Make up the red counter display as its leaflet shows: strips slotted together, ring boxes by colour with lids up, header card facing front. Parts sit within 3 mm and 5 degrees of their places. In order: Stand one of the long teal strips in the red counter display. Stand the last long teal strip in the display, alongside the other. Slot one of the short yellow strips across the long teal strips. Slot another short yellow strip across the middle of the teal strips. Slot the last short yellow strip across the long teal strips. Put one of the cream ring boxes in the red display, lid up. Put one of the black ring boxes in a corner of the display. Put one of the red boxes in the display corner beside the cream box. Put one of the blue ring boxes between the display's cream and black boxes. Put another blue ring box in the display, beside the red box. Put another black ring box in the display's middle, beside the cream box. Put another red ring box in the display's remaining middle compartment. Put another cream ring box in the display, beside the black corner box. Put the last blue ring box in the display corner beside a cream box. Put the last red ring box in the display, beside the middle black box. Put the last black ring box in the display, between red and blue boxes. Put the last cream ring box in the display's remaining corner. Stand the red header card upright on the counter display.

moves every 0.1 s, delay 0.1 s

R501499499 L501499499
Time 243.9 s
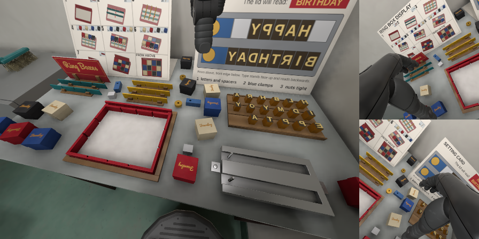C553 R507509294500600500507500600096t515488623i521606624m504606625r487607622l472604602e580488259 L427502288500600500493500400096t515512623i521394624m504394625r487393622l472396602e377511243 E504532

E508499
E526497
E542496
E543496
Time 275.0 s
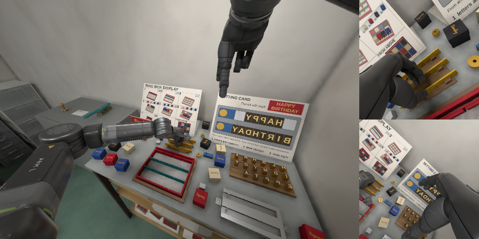C535 R528525324500600500525500597096t515488623i524605624m506606625r490540566l479539559e588508270 L497623365502600504458505409014t515468624i524439625m507438625r490460566l479461560e412565313 E515531

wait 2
L501506498500499499500
L501513498
L500516499500499500500
L500513499
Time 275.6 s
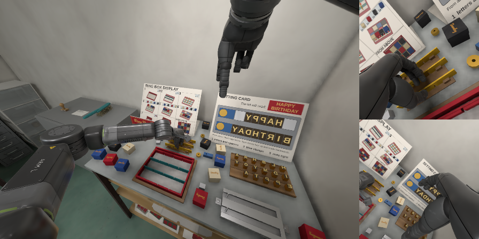C535 R528525325500600500525500597096t515488623i524605624m506606625r490540566l479539559e588508270 L497626365502600504459505409014t515468624i524439625m507438625r490460566l479461560e412567313 E515531

L501507499
hold
hold
Lt500498500i500503500m500501501
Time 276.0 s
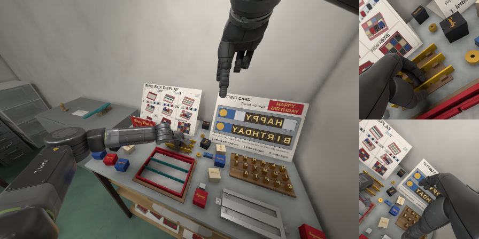C535 R528525325500600500525500597096t515488623i524605624m506606625r490540566l479539559e588508270 L497629365502600504459505409014t515468624i524439625m506439625r490460566l479461560e413569313 E515531

Lt500496500i500505500m500504501
Lt500496500
Lt500496500i500505500m500506500
Lt500496500i500505500m500506500
Lt500496500i499505500m500506500
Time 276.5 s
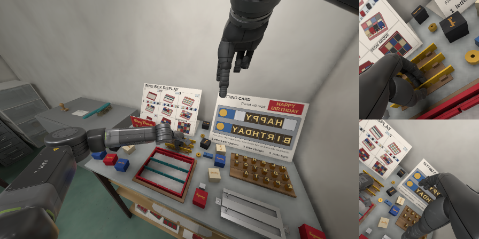C535 R528525325500600500525500597096t515488623i524605624m506606625r490540566l479539559e588508270 L497629365502600504459505409005t515464624i524444625m506444626r490460566l479461560e413569313 E515531

L500496499t500496500i499504500
L500485499t500496499i499502499m500502499
L500471498t501492497i499503498m499503497r500500498l500499498e497484501
L500459490t501488495i499505497m499505496r500500497l501500497e495478500
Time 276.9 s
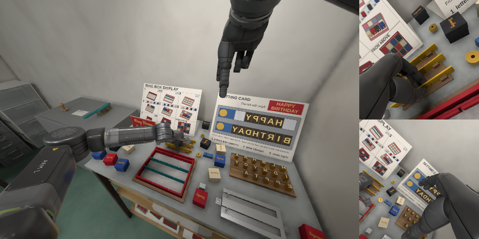C535 R528525324500600500525500597096t515488623i524605624m506606625r490540566l479539559e588508270 L497628365502600504459505409000t515463625i524447626m507448626r490460566l479461560e412568313 E515531

L499456481500501500500r500500497l501500497
L499468480500507500500i499506498m500506497r500500497l501499497
L499485485500515500500r500500497l501500497
L500495489500520500500r500500497l500500498
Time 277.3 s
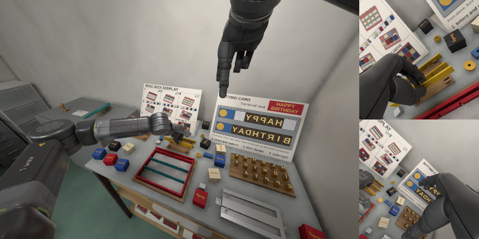C535 R528525325500600500525500597096t515488623i524605624m506606625r490540566l479539559e588508270 L497613360503600505456505410000t515461624i524447625m506448625r490460563l479461556e409561312 E515531

L500497489500520500500r500500497l500500498
L500496487500520500500
L499496486500520500500r500499497l500499498
L499497486500520500500
